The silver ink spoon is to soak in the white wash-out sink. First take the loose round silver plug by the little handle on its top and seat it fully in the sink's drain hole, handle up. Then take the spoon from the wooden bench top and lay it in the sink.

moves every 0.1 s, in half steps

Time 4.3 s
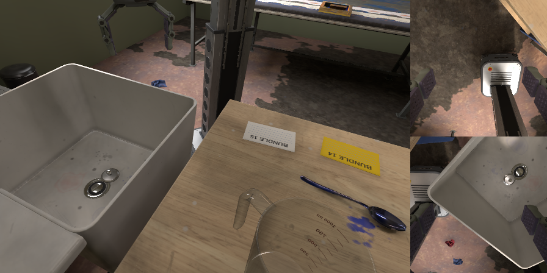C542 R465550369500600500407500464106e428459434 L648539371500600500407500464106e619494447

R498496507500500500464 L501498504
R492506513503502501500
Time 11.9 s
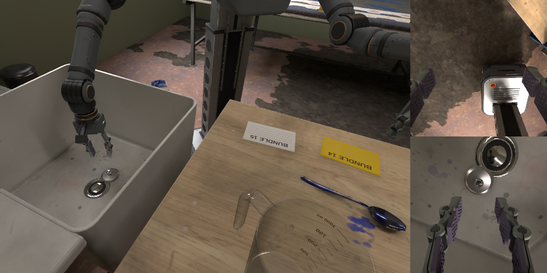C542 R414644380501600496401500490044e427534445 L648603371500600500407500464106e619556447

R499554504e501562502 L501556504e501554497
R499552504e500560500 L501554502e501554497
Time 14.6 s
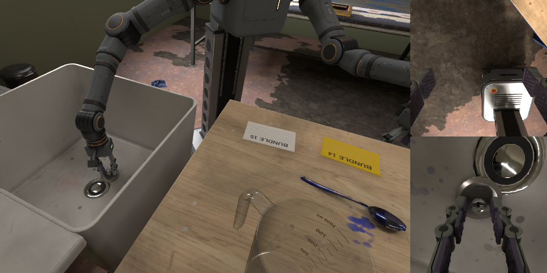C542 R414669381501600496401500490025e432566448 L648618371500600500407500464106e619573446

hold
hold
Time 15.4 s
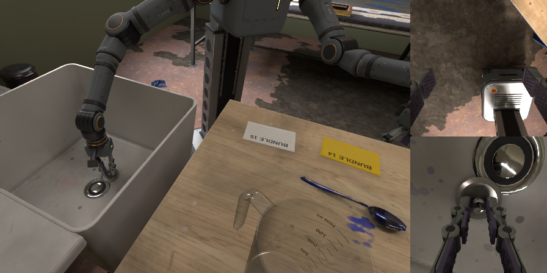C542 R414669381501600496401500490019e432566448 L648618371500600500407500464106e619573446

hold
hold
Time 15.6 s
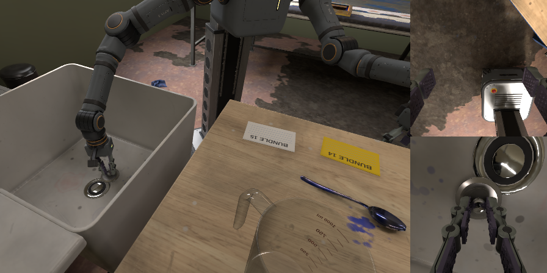C542 R414669381501600496401500490019e431565448 L648618371500600500407500464106e619573446

R501494504
hold
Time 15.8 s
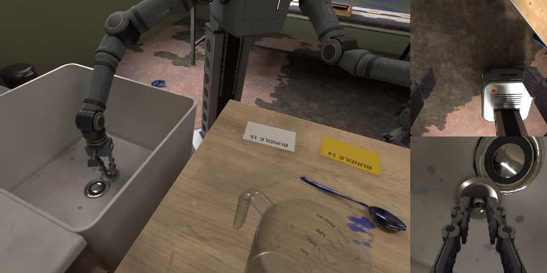C542 R414669381501600496401500490019e431565448 L648618371500600500407500464106e619573446

hold
hold
R501474502
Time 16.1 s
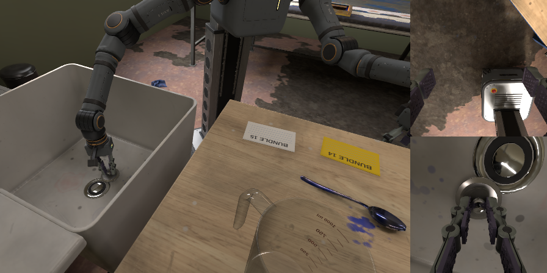C542 R414669381501600496401500490019e431565448 L648618371500600500407500464106e619573446

R497454497500502500500
R486438473500508500500
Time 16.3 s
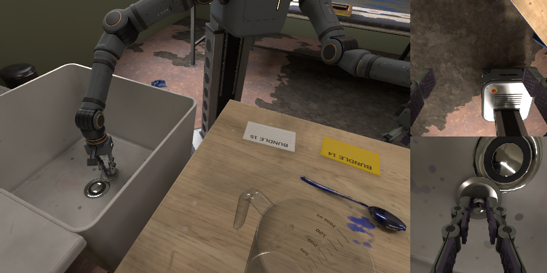C542 R414667381500600496401500490019e430562448 L648618371500600500407500464106e619573446

R470436445500516500500
R458454424500522500500
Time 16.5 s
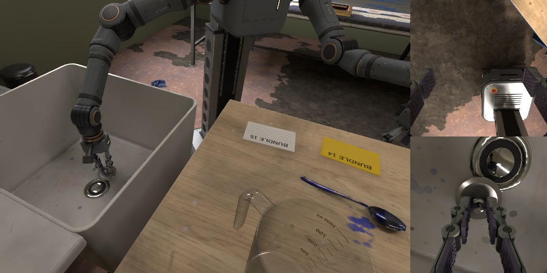C542 R413662378500600496400500493019e429559446 L648618371500600500407500464106e619573446

R456480418500524500500
R469510439
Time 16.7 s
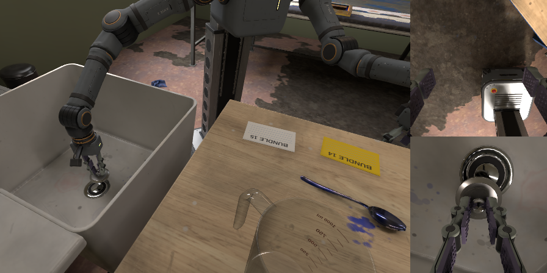C542 R408659372500600496400500499019e432564442 L648618371500600500407500464106e619573446

R487530464
R499530485501504502500
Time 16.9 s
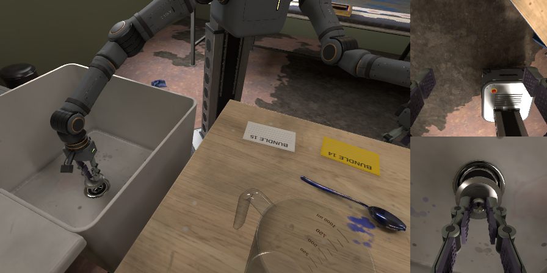C542 R406661368501600496400501503019e438569437 L648618371500600500407500464106e619573446

R503520497501502502500
hold
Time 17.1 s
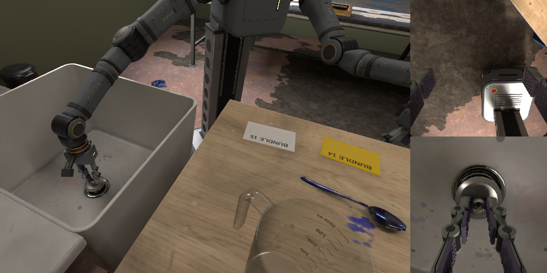C542 R406663367500600496400500503019e440571435 L648618371500600500407500464106e619573446

hold
hold
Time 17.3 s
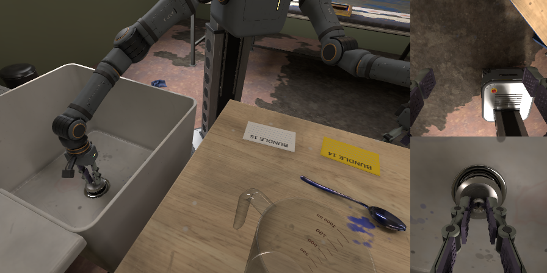C542 R407664367500600497400500504019e441572434 L648618371500600500407500464106e619573447

hold
R499506504
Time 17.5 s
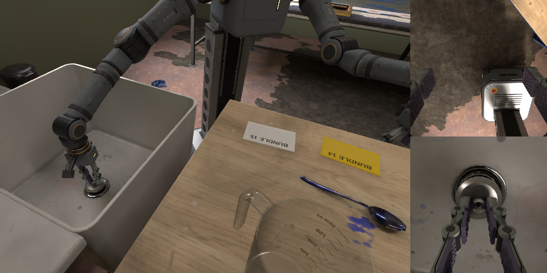C542 R407664367500600497400500504019e441572434 L648618371500600500407500464106e619573446

R499516504
R499522504
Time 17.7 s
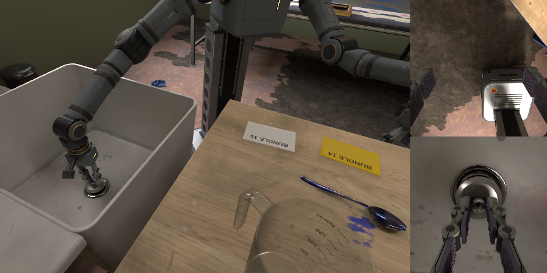C542 R406665367500600497400500504019e442573434 L648618371500600500407500464106e619573446

R501522504
R503518503
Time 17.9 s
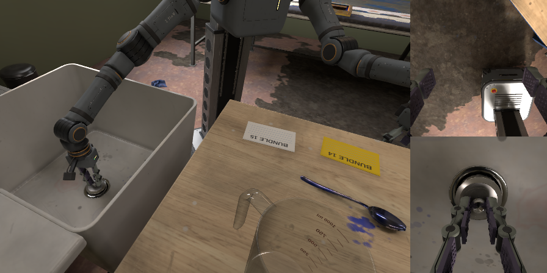C542 R406667367500600497400501504019e443574432 L648618371500600500407500464106e619573446

R503512503 L501498504
R503508503
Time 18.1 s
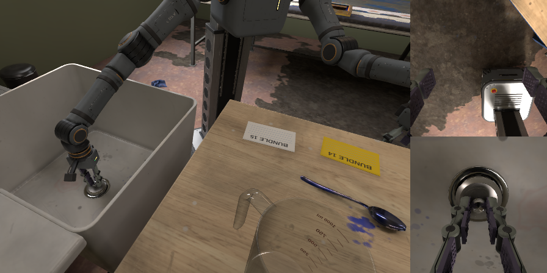C542 R407669367500600497400500504019e445574431 L648618371500600500407500464106e619573446

hold
R501502502
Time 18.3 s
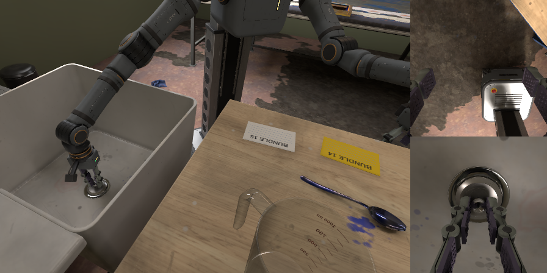C542 R407669367500600497400500504019e445574430 L648618371500600500407500464106e619573447

R501498502
R501496502
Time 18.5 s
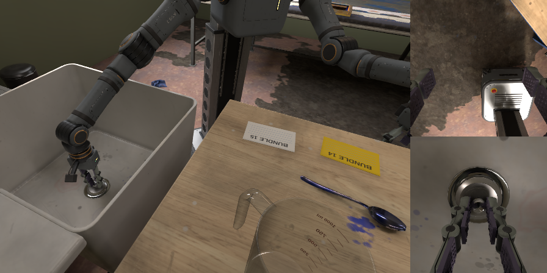C542 R407669367500600497400500504019e446574430 L648618371500600500407500464106e619573447

R501492502500500500518
hold
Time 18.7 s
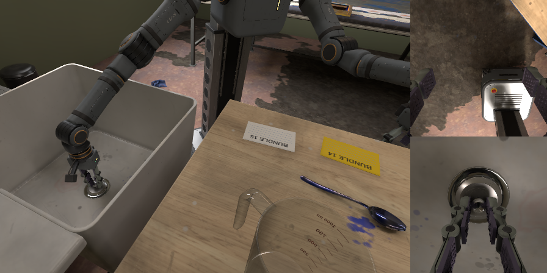C542 R407669367500600497400500504022e446574430 L648618371500600500407500464106e619573447

hold
hold
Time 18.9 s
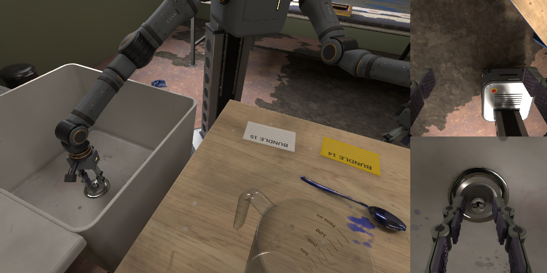C542 R407669367500600497400500504037e445574430 L648618371500600500407500464106e619573447

hold
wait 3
R499472503498500501492
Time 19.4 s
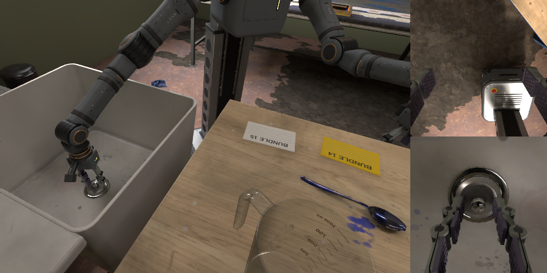C542 R406669367500600497400500504037e445574430 L648618371500600500407500464106e619573447

R501446502
R511410496501498504500
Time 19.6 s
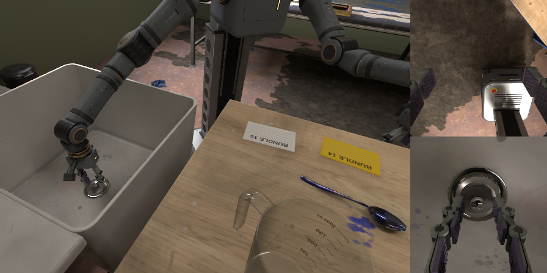C542 R406668367500600496400500504037e443573432 L648618371500600500407500464106e619573447

R530386489506494504500
R552372479508488506500
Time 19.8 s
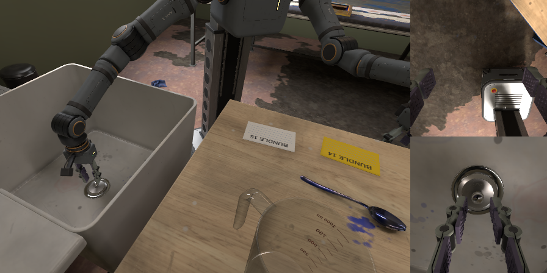C542 R407659366498600497400498503029e438569437 L648618371500600500407500464106e619573447

R567366474511486507500
R577366470512484509500
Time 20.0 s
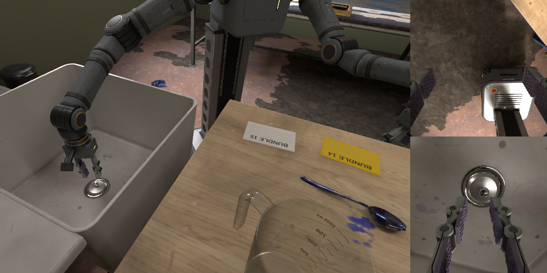C542 R411650364496600499400496500029e434563438 L648618371500600500407500464106e619573446

R582366468510482511500
R585366470508482512500
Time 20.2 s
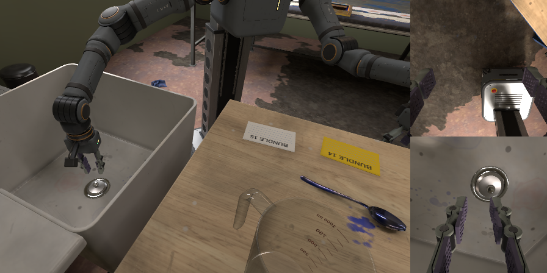C542 R417640361494600501400494495029e431557437 L648618371500600500407500464106e619573446

R587368471507482513500
R588368473505482513500
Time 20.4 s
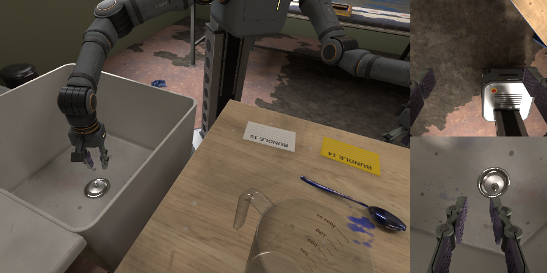C542 R423631358490599503401490491029e430552436 L648618371500600500407500464106e619573446

R591370476502480512500
R592370478498480511500
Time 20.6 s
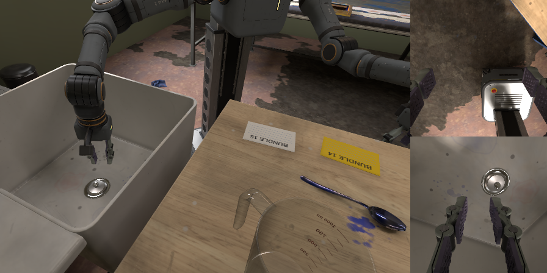C542 R430621356487599503402487486029e430549434 L648618371500600500407500464106e619573447

R593372481493478511500
R597374486491478510500
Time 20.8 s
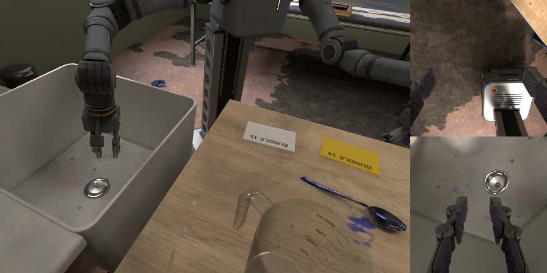C542 R437612354483599501403484481029e430547433 L648618371500600500407500464106e619573447

R603376491486478509500
R609382495482476509500
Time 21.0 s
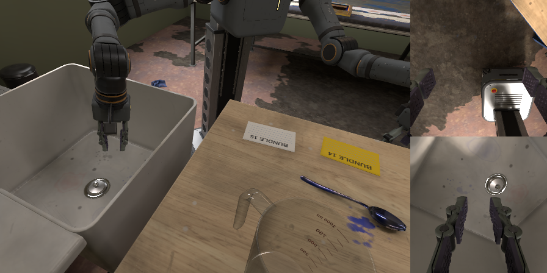C542 R444603353481598498405481475029e430545432 L648618371500600500407500464106e619573447

R614388499477476506500
R622400503472474504500
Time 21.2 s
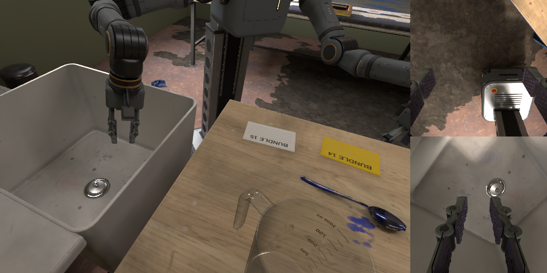C542 R450597352479598493407478472029e430544431 L648618371500600500407500464106e619573447

R630412507467472501500
R636428511463470496500
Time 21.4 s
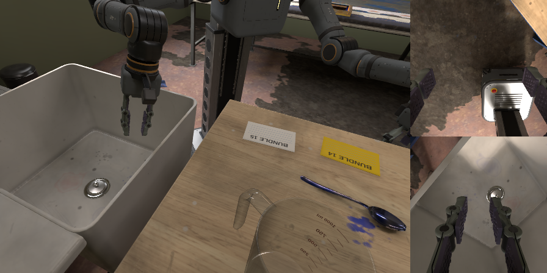C542 R462588352479596483410474466029e431544431 L648618371500600500407500464106e619573447

R641442513459468493500
R640456518456468490500
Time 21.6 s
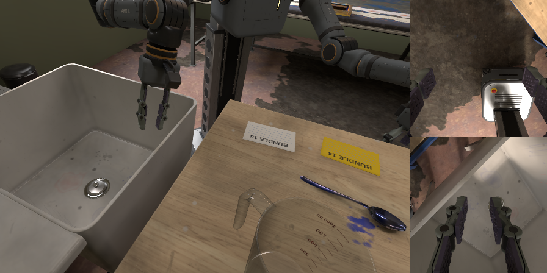C542 R472584353481594472412471462029e431544430 L648618371500600500407500464106e619573447

R638466518457468488500
R635476520456468484500
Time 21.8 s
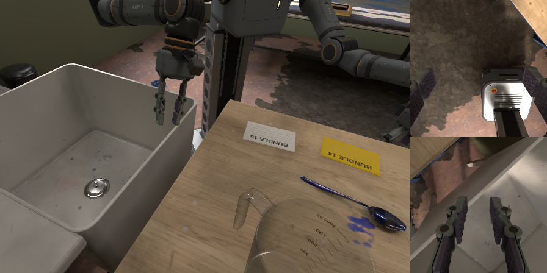C542 R480582354484591463414469459029e431544431 L648618371500600500407500464106e619573446

R632482518457466481500
R632486518458466479500
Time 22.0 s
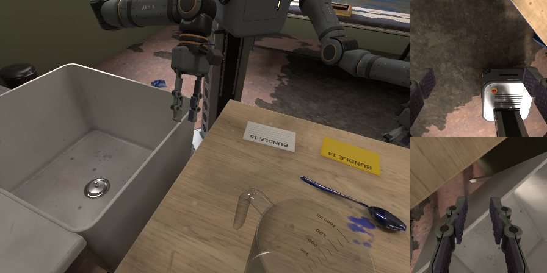C542 R492580355493586449417467455029e431546431 L648618371500600500407500464106e619573446

R632490518464464477500
R620492508469470479500
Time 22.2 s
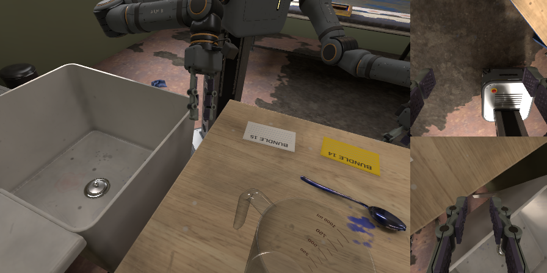C542 R501579356502581441420466451029e433554431 L648618371500600500407500464106e619573446

R601492498475478483500
R588494490479484488500
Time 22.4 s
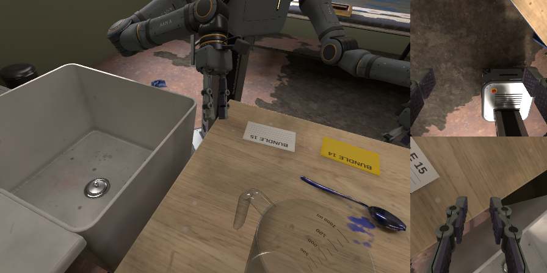C542 R510579356511576436422467448029e441570431 L648618371500600500407500464106e619573447

R580494486484488491500
R582496485492492494500
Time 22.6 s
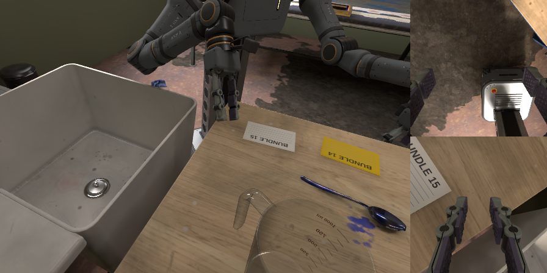C542 R514579355514573434422467447029e453584432 L648618371500600500407500464106e619573446

R588498483499494498500
R594500483506496500500
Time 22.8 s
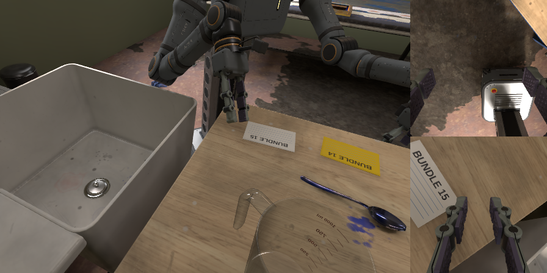C542 R520579354517571432423467446029e470594433 L648618371500600500407500464106e619573447

R606500470514496503500
R617494454522494507500
